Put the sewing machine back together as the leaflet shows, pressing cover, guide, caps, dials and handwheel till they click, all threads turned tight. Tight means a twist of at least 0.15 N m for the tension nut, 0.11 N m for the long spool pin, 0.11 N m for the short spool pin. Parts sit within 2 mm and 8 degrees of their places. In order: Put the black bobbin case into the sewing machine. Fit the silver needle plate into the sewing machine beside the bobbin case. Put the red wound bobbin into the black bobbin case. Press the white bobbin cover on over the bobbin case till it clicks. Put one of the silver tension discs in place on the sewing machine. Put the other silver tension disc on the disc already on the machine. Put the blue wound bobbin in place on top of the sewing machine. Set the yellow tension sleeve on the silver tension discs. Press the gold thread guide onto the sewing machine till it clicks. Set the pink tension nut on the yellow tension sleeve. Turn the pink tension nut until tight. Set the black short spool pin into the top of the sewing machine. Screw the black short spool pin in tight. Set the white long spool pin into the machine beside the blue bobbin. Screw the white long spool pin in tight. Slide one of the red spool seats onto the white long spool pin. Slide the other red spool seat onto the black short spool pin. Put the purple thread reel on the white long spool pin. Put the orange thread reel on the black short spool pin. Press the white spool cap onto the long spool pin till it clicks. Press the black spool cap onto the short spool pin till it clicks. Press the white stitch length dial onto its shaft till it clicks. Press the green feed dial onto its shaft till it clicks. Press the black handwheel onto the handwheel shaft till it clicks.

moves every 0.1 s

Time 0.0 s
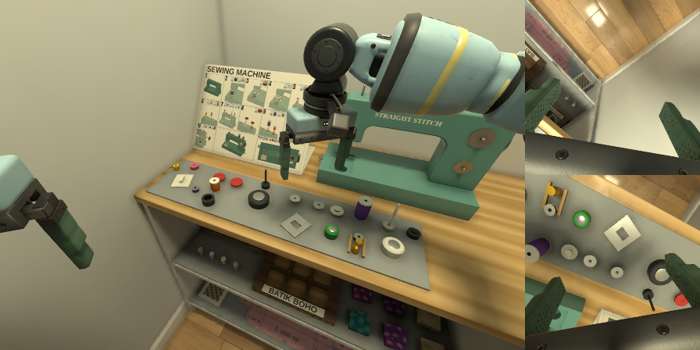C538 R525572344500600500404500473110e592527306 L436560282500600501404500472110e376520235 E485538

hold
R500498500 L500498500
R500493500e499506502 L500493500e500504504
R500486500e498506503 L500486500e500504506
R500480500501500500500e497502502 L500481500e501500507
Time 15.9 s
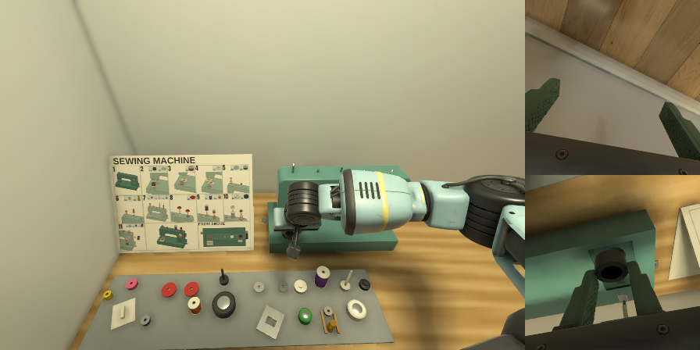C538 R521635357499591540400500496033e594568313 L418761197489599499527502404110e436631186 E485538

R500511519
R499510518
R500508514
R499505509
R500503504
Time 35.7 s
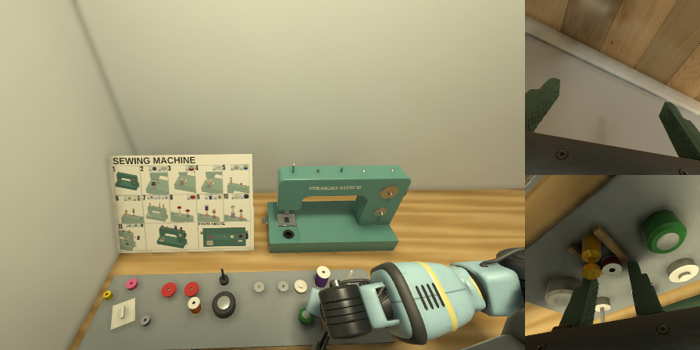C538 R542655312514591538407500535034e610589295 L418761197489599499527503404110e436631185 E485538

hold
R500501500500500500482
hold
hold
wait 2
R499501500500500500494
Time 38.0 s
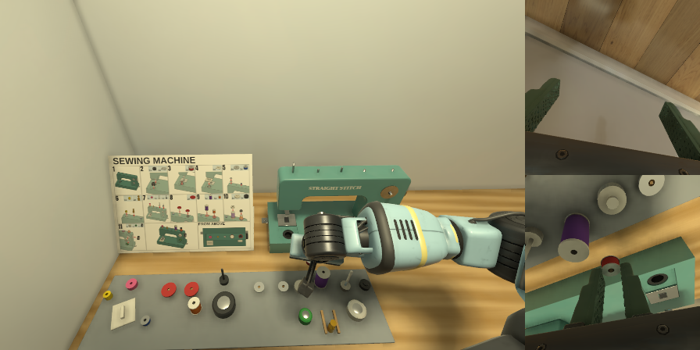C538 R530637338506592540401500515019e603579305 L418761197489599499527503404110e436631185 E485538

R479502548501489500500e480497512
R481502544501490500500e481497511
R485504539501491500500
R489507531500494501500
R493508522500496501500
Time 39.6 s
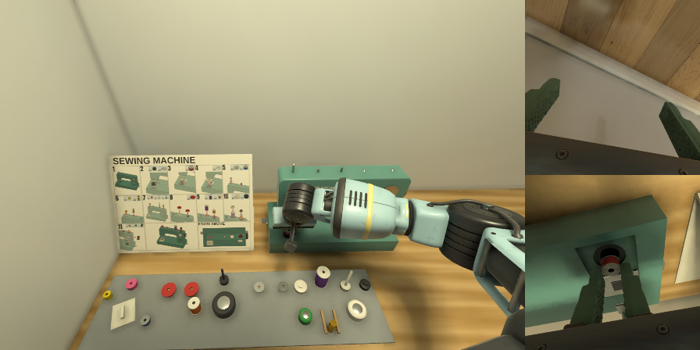C538 R520643364498591541400500496019e590580310 L418761197489599499527503404110e436631185 E485538

R500508500
R500507500
R500506500
R499506500
hold
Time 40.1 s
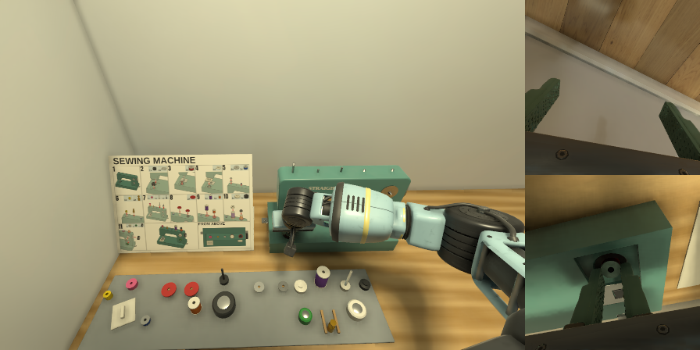C538 R520646364498591541400500496019e589581310 L418761197489599499527503404110e436631185 E485538

hold
hold
R500499501
R500497501
R500493501
R501490499
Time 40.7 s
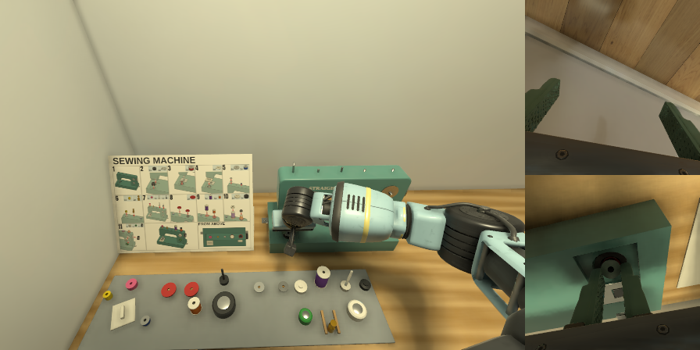C538 R520645364498591541400500496019e590581310 L418761196489599499527503404110e436631185 E485538

R503489499500500499500
R507491499
R514495498e514492497
R521498497
R524500497
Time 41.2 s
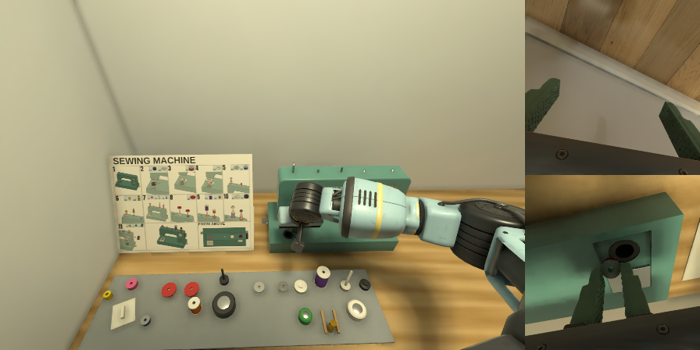C538 R526641364499591541400501496019e595578309 L418761197489599499527503404110e436631185 E485538

R522502496
R515504497
R509506499
R504506501
R501504503
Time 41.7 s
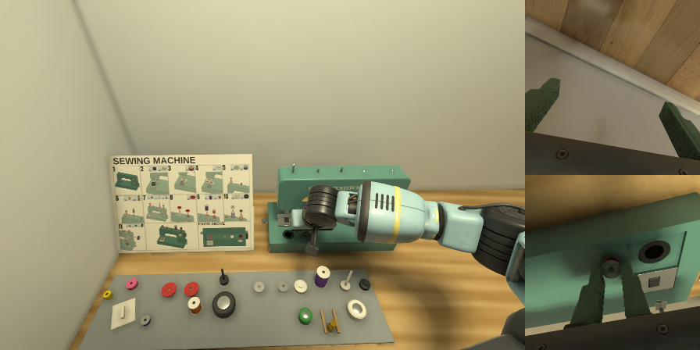C538 R533643363499591541400500496019e601577306 L418761197489599499527503404110e436631185 E485538

R501505503
R500506503
R500505502
R500504501
hold
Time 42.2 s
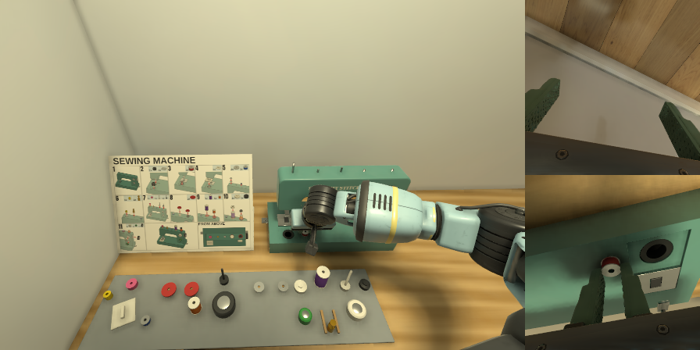C538 R533644364499591541400500496019e600578307 L418761197489599499527503404110e436631186 E485538

R500503501
R500501501
R500498501
R497495501
R493492500
R486495500
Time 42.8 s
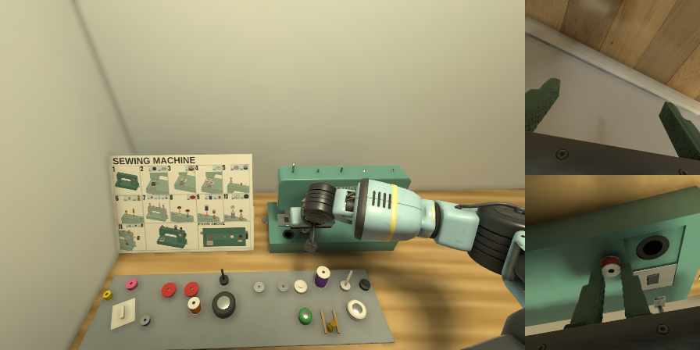C538 R532642364499591541400501496019e599578307 L418761197489599499527503404110e436631185 E485538

R481498501
R479500502
R479500502e483500507
R483500501
R489500501
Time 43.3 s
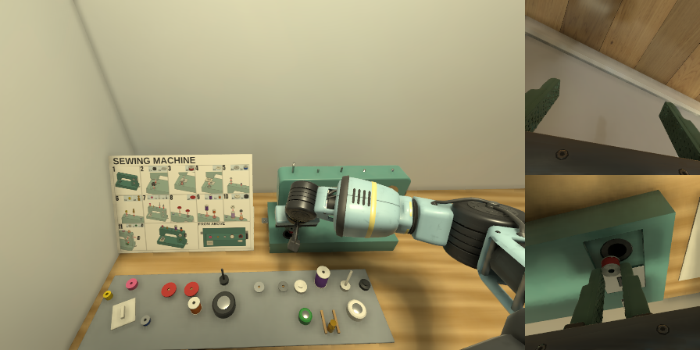C538 R522642365499591541400501496019e591578310 L418761197489599499527503404110e436631185 E485538

R494501500
hold
R500500500
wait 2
R500501500
R500502499
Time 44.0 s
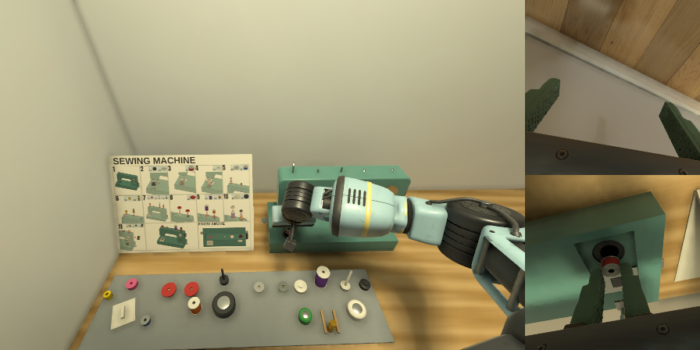C538 R520642365499591541400501496019e590579311 L418761197489599499527503404110e436631185 E485538

R500504499
R500505499
R500506500
R500506500
R500504500
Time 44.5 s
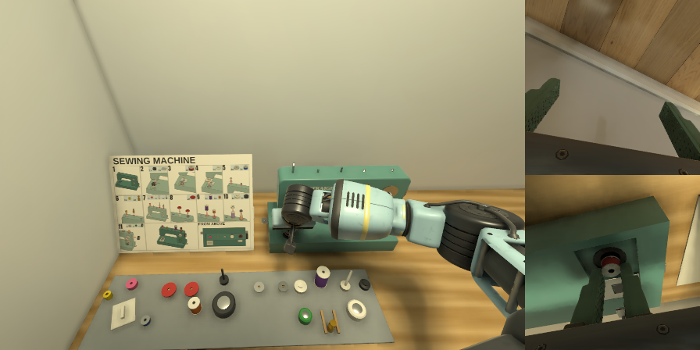C538 R520645365499591541400501496019e589580310 L418761197489599499527503404110e436631185 E485538

R500502500
R500501500
hold
hold
R500501500
R500502500
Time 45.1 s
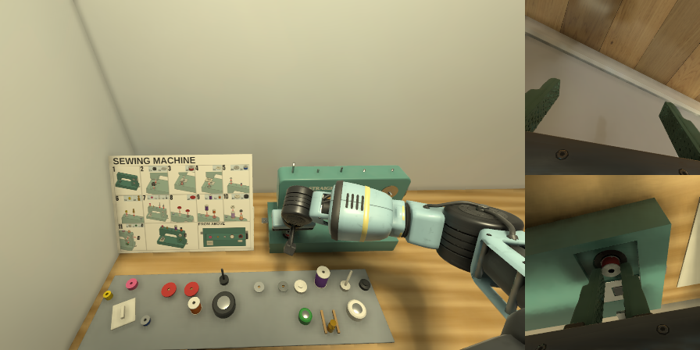C538 R520646365499591541400501496019e589580310 L418761197489599499527503404110e436631185 E485538

R500503500
R500503500
R500503500
R500503500
hold
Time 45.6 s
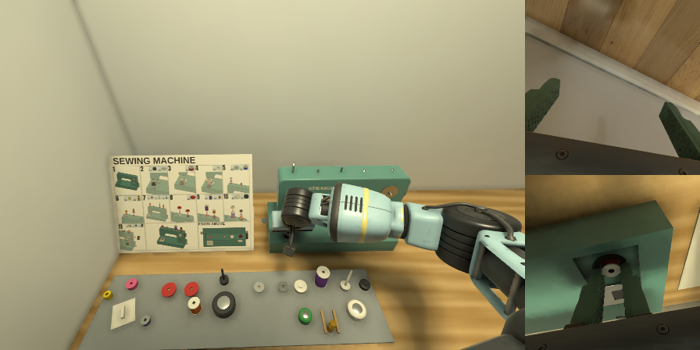C538 R520647365499591541400500496019e589581310 L418761197489599499527503404110e436631185 E485538

hold
R500501500500500500510
R500501500500500500506
hold
hold
R500500500
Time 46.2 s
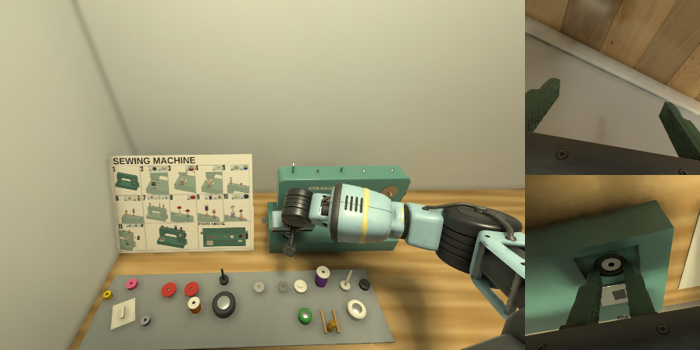C538 R520647365499591541400500496025e589581310 L418761197489599499527503404110e436631186 E485538

R500497499
R497492498500499500500
R494488497500496500500
R485489493500491500518
R474492489500485500500
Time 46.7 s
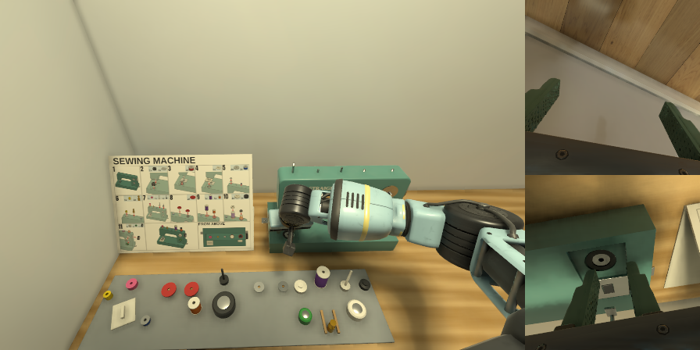C538 R516643362495591541401500487038e589580311 L418761197489599499527503404110e436631185 E485538

R464495486500479500500e488496506
R458497484500475500500e484496507
R455499482500473500500e481498506
R455499482500473500500
R456499482500473500500
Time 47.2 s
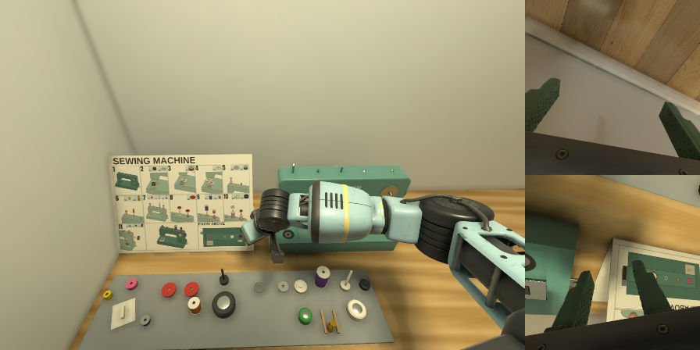C538 R493641353477591534418501443043e580579314 L418761197489599499527503404110e436631185 E485538

R455499482500473500500
R456499482500473500500
R456498481500473500500e472496505
R462499484500476500500
R471499488500482500500
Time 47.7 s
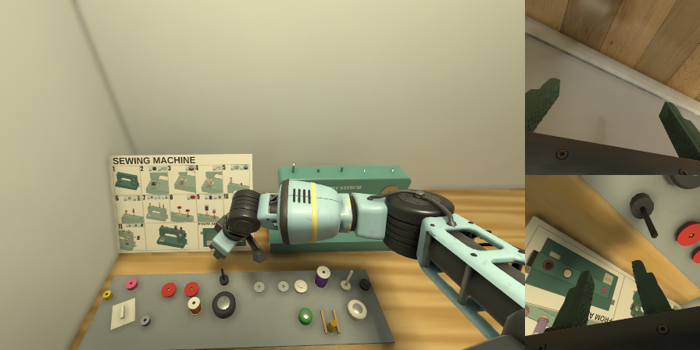C538 R471641344465591520452501412043e566578315 L419761196489599499527503404110e436631185 E485538

R483499493500489500500
R494500497
R499500499
hold
hold
B500500505
